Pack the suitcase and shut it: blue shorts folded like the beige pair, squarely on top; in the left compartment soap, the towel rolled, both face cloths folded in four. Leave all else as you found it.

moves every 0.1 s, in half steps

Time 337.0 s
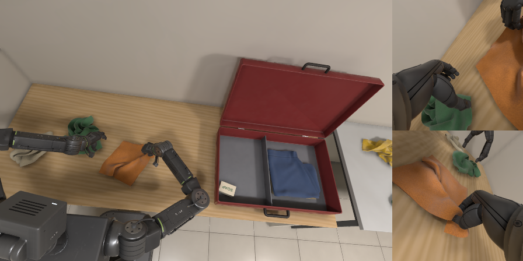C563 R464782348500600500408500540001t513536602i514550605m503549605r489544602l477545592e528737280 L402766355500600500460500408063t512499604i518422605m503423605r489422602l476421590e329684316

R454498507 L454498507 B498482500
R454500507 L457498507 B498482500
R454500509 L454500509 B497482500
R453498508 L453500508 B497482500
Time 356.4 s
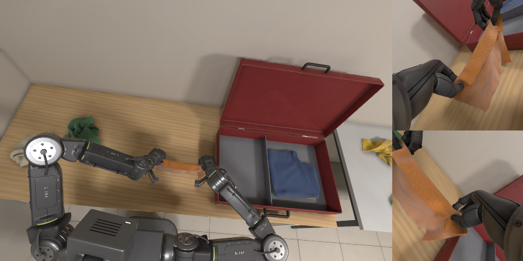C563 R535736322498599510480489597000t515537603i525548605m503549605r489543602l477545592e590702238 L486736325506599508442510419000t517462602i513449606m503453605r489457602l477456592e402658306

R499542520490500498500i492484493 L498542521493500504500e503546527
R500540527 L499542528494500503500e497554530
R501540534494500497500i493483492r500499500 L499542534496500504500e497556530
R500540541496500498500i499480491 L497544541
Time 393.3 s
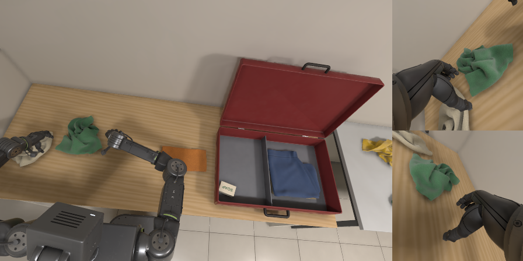C563 R418765359500600500438500578070t513498604i518580606m503580605r489581602l477581589e502727310 L340760349500600500480500402069t513502604i517420606m503420605r490419603l477418589e313703256

L549496491 B502517500
L549498491 B502517500
L546498491 B502517500
L546498491 B502517501
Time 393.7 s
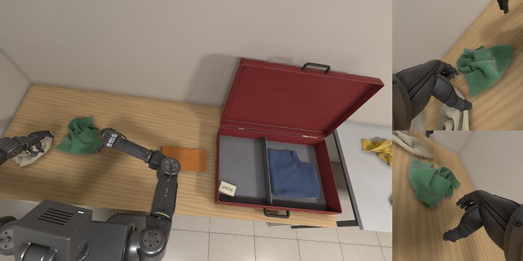C563 R411765360500600500438500578070t513498604i518580606m503580605r489581602l477581589e495727311 L340760349500600500480500402069t513502604i517420606m503420605r490419603l477418589e306702259

L546498491 B502517501
L546498491 B502516500
L544498492 B502515500
L541498492 B501514500
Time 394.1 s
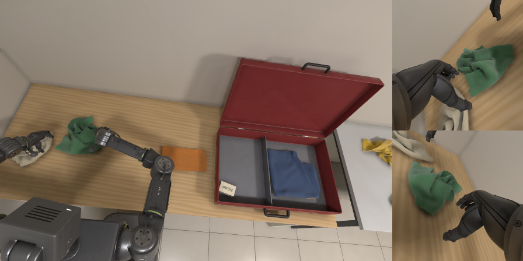C563 R404765361500600500438500578070t513498604i518580606m503580605r489581602l477581589e488727312 L340760349500600500480500402069t513502604i517420606m503420605r490419603l477418589e299702262

L540498493 B501514500
L536498492 B501513500
L534498493 B502512500
L531498493 B502511500
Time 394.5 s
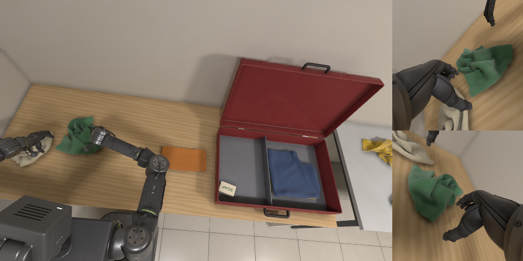C563 R399765362500600500438500578070t513498604i518580606m503580605r489581602l477581589e483727313 L341760349500600500480500402069t513502604i517420606m503420605r490419603l477418589e294702265

L530498494 B501510500
L526498495 B501508500
L521498494 B501507500
L519498494 B500506500
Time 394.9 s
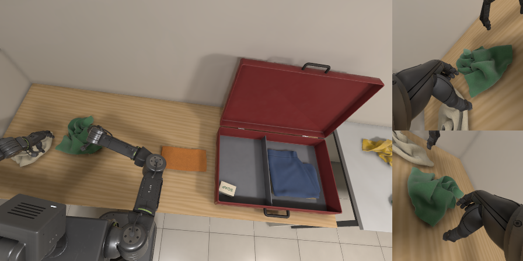C563 R395765363500600500438500578070t513498604i518580606m503580605r489581602l477581589e479727314 L341760349500600500480500402069t513502604i517420606m503420605r490419603l477418589e291701267

L516498496 B500504500
B500502500
hold
L506498497
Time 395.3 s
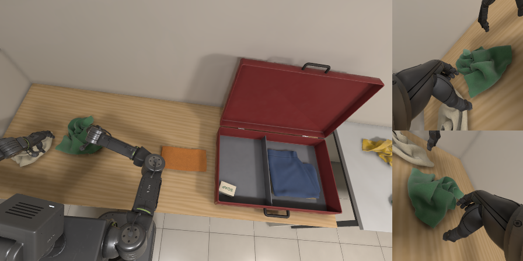C563 R394765363500600500438500578070t513498604i518580606m503580605r489581602l477581589e478727314 L342760349500600500480500402069t513502604i517420606m503420605r490419603l477418589e290701268

hold
hold
hold
R495516491500502500500t500504500i500498500m500496500r500498500l500490503 L501520504497500500500t500495500i500502499m500504500r500502500l500501500
R486532485500506500500t500510500i500492500m500491500r500492500l500484503 L501542510494502503500t500490500i500508499m500510500r500508500l500506502
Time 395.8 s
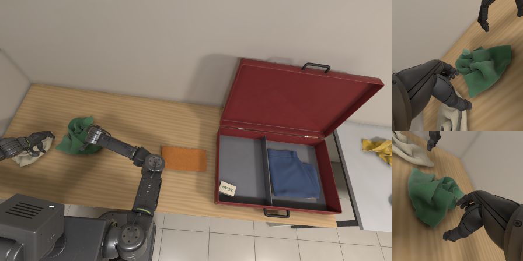C563 R394766362500600500438500579066t513500604i518579606m503579605r489580602l476576591e478728314 L342761349500600499480499402066t513500604i517421605m503421605r490420603l477419589e290701269

R481548479500508500500t500513500i500489500m500488500r500489500l500484502 L499560514491502502500t500487500i500511500m500512500r500511500l500507503
R478552479500510500500t500513500i500489500m500488500r500489500l500494500 L499564517491504502500t500487500i500513500m500512500r500511500l500511502
R477554478500510500500t500511500i500489500m500489500r500489500l500497500 L498566515491504502500t500499500i500502500m500502500r500508500l500509501
R477552478501510501500t500504500i500496500m500495500r500495500 L499566517491504502500t500491500i500506500m500502500r500507500l500509500
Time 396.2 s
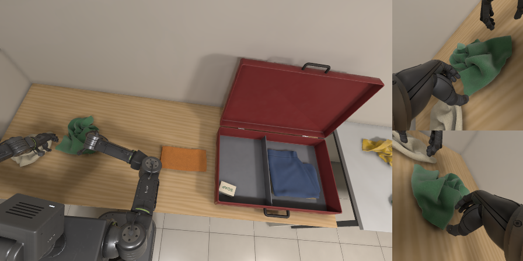C563 R390774360500600499442501582038t513514604i518565606m503564605r489567603l477565592e475732313 L341772352499600494478494403044t513489604i517432605m503432605r490432603l477431592e292702275

R477554475501510501500t500503500i500495500m500496500r500495500 L501566516491502502500t500500501i500502500m500502500r500502500l500500499
R478550476501508501500m500499500r500496500 L499562514493502501500t500496500i500505500m500505500r500505500l500503500
R485536484t501511498i500492498m500497499 L501544510496502501500t500497500i500504500m500505500l500503500
Rt500501500i500498500m500499500 L501524504t500495499i500502500m500501500
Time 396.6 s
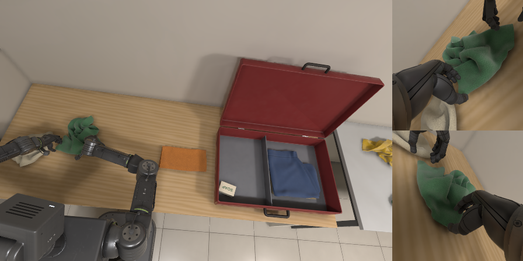C563 R387782357500600500446500584028t513520604i518560605m504562605r489562603l477564592e471737310 L341781354498599490477490403035t513484605i517437605m503437605r490437603l477435592e295704281

R497506494501502499500t501512498i500493499m500496500 Lt501482496i500509499m500503499
R502500496t499496501i500503501m500500501 L501500499t500496499i500502500m500501500
Lt501488497i500507499m500505499
Rm500502500 Lt499509502i500497501m500500501
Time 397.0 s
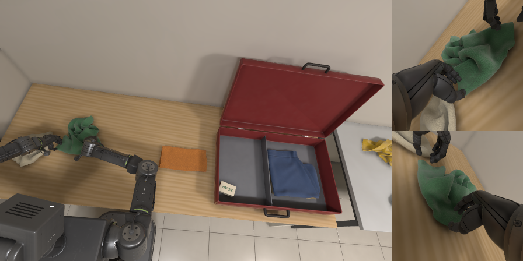C563 R387783356500600500447500585029t513519604i518561606m504561605r489562603l477564592e471738310 L341782355498599490476490403020t513474602i517442605m503439604r490438603l477436592e295704282

hold
R501500499t500497500i500502500m500502500r500502500l500501500 L501500499t499511502i500494501m500497501r500499499l500499500
R501508499t500497500i500503500m500503500r500503500l500503500 L503508497t500507500i500495500m500497500r500497499l500497500
R501520499t500497500 L504518496
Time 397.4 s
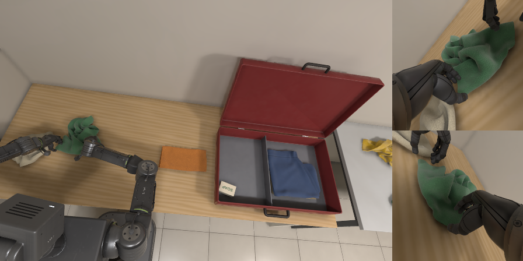C563 R387783356500600500447500585035t512515604i518564606m503563605r489564603l477566592e470738310 L341783355498599490476490403035t512484604i517437606m503437605r490436602l477434592e295704282

R501528499 L504528496
R503532497 L504532496503500500500t500501500
R503532497 L504532499e507508513
R503530497 L506530497e508508514
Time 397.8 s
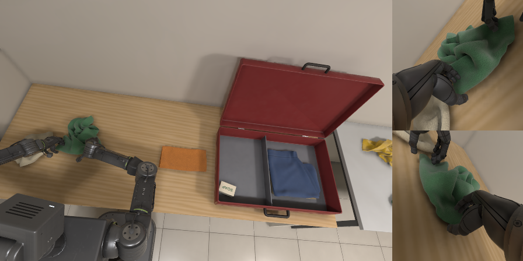C563 R387789356500600500447500585038t512514605i518565606m503564605r489565603l477567592e470740309 L342788354498600491476491403038t512486604i517435605m503436605r490435602l477433592e296706283

R501526499 L504526499e507504513
R501520499 L503520497
R500516497 L501516499
R501514499 L501514499
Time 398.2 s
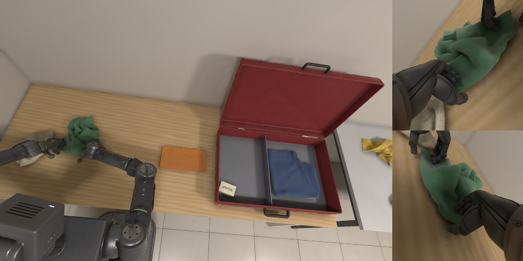C563 R387792356500600500447500585038t512514605i518565606m503564605r489565603l477567592e469741308 L342792355498600491476491403037t512486604i517435605m503436605r490435602l477433592e297707285

R503510497
hold
Lm501498501
R501502499
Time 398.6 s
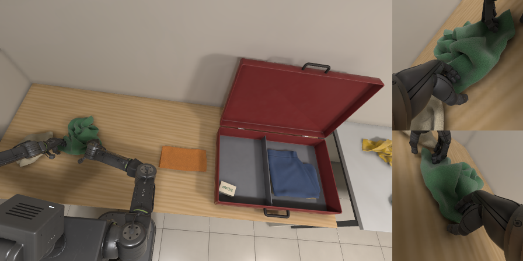C563 R387793356500600501447499585038t512514605i518565606m503565605r489565603l477567592e469742307 L342792355498600492476492403037t512486604i517436605m504437605r490435602l477433592e297707285

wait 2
Rt500502500i500499500r500496500l500496500 L502504496t500497500i500501500m500499501r500505500l500505500
R503502497t501509499i500495499m500498500r500494500l500494500 L500506494t501489498i500506499m500502500r500506500l500506500
R503502494t500503500i500497500r500497500l500499500 Lt500496500i500505500m500504500r500504500l500505500
Rt500505500i500495500m500495500r500495500l500497500 L499506493t501495500i500503500m500501500r500504500l500503500
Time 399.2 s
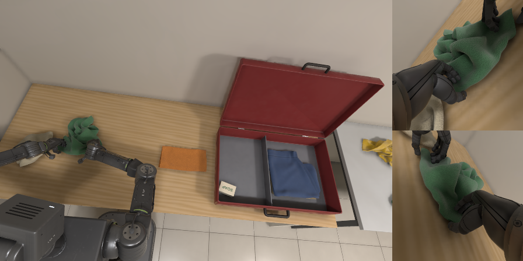C563 R387793356500600501447499585031t513519604i518563605m503563605r489560603l477563592e469742307 L342792355498600492476492403027t513479604i517440605m504439604r490440602l477439592e297707285

Rt500503500i500496500l500496500 L500504492t501488498i500507499m500504500r500504500l500503500
R503502494i500495500m500496500r500494500l500496500 L499504490t500498501i500503500m500503501l500505500
R504502496t500504500i500495500m500496500l500496500 Lt499499501i500504500r500504500
R506502495i500495500m500496500r500495500l500495500 L499504493t499501501i500502501m500503501r500504500l500505500
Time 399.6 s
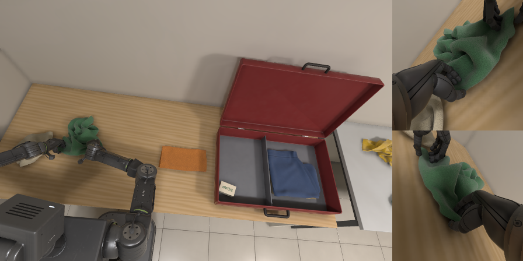C563 R387793356500600501447499585023t513523604i518559605m503558605r489555603l477559592e470742307 L342792354498600492476492403021t513476604i517443605m504442605r490444602l476443592e297707285

R506502495t500503500i500495500m500496500l500495500 L500504492i500503501m500503501r499504500
Rt500503500i500494500m500496500 Lt500497500i500504500m500504501
R504502496m500496501 Li500504500m500504501
Rt500505499i500496499m500499500r500497499l500497500 Lt501491498i500505499m500502500r500503500l500503500
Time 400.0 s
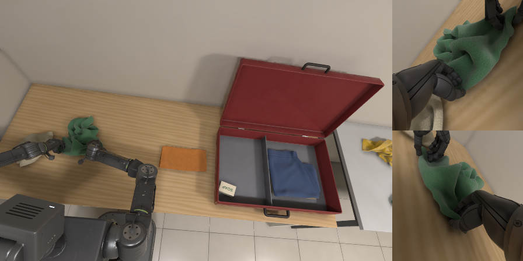C563 R387793355500600501447499585015t513526604i518554606m504554605r489552603l477554592e470742307 L342792353498600492476492403014t513474604i517447605m504447605r489448602l476446592e296707284

Rt501518494i499490497m500496499r500496500l500496500 Lt502479492i500512496m500505498r500504500l500504500
R503502497t503528488i499484494m500493497l500496500 Lt504469485i499517493m500508496
Rt503527486i499485494m500492497 Lr500503500
Rt502522488i500486494m500492497r500498500l500498500 Lt502478488m500506498l501501500
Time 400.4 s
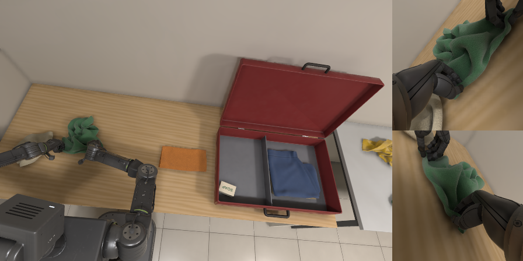C563 R387793355500600501447500585002t515536602i517550604m503551604r489548603l477550592e470743307 L342792353498600492476491403001t514464602i516450604m503450603r489452602l476450592e296707284

Ri500485494
Rt501521489m501493498r500498500l500498500 Lt503478488i501515494m501506498r500501501l500502500
Rt501522488i498484494
Rr500498500l500498500
Ri498483493m500493497 Lr500501500
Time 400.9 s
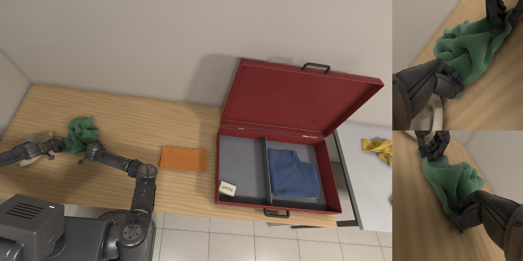C563 R387793355500600500447500585001t516536602i518550605m504550604r489546603l477548592e470742307 L341792353498600492476491403001t515464602i519450604m504450604r489453603l476452592e296707284

Rt501523487l500498500 Lt501478488m500506498
Rm500493497r500499500
Li497516494
Ll500501500
R503492494500502500500m500493497e503492506 L502494496501500499500m500507498r500501500
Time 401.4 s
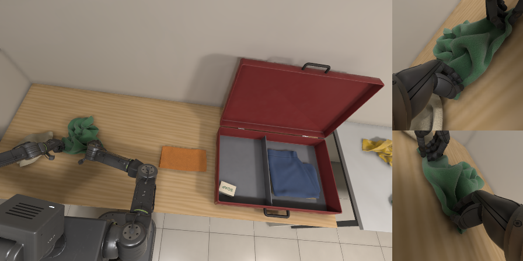C563 R387793355500600500447500585001t518536602i521549605m504549604r489545603l477546592e470742307 L342792353498600492476491403001t514464602i517450605m504451604r489454602l476452592e296707284

R506476492500506500500 L499478493504500499500t502477487
R508460488500508500500 L498462491i500517493
R511448485500510500500t499524487 L498450491507500499500t503476487m500507497r500501500l501501500
R511444482500512500500 L499446490507500499500
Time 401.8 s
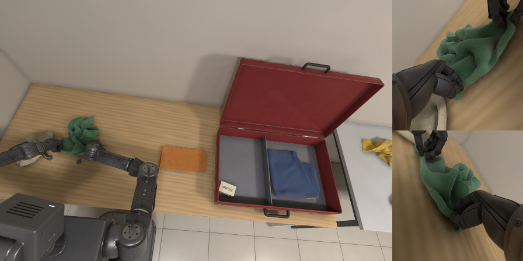C563 R388788354500600500450500587001t518536602i521549605m503549604r489545603l477546592e472741308 L341788353499600494476494403000t514464602i517451605m504451604r489455602l476453592e295706281

R512444484500512500500i495483493m501493497r500499500 L500446492509500498500
R511446485500512500500e508476512 L500446492507500499500i499518493r500501500l500501500
R511446485500512500500i497482493l500499500e509464519 L499448490507500499500
R509454486500510500500i501480492m500493497e506462519 L500456492m501507497
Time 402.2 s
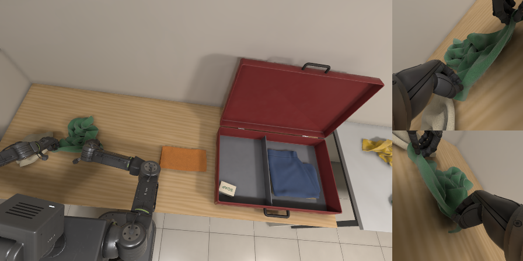C563 R390780351500600501456499590000t516538602i516552606m504548604r489544603l477546592e474737310 L341779351499600498476498403000t513463602i514450605m503452604r489456602l477454592e292704276

Re504474513 L500470494504500499500t503476486
Rt498524487m500493497r500499500
Li503519492
hold
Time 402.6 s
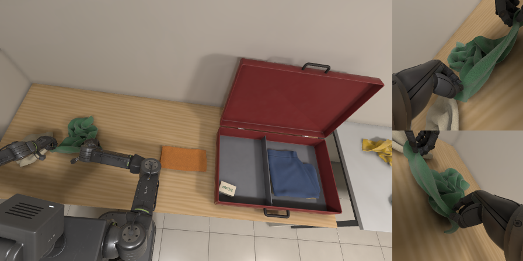C563 R390776350500600501458499591000t520537602i522551606m504547604r489543603l477545592e475734311 L341776351500600500476500403000t513463602i513450605m503453604r489456602l477454592e292704273

Rm500493497l500499500
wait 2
R507470502501504501500r500499500e505468514 L508472503503500500500
R514444506503506503500t497524486e513438526 L515444508
R521420511504510502500e520408533 L519422512504500499500
